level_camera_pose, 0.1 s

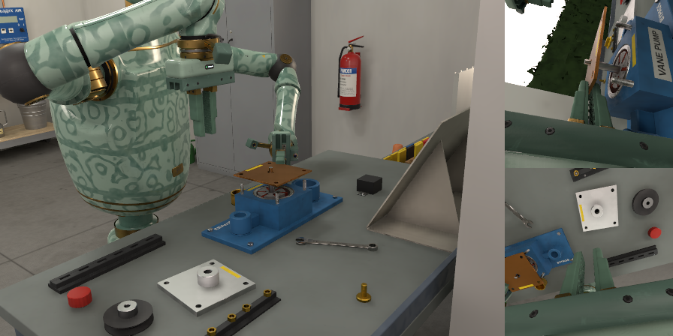R -91 199 848, 0 100 0, -72 0 -69, 14. L 53 374 1175, -9 -2 -100, -2 100 -2, 4. Base. Camera 491, -1 31 95, 100 4 0
R477550462500600500428500431014 L513593544491498400498600498004 B500500500

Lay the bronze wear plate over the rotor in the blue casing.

L513593544491496400498600496000
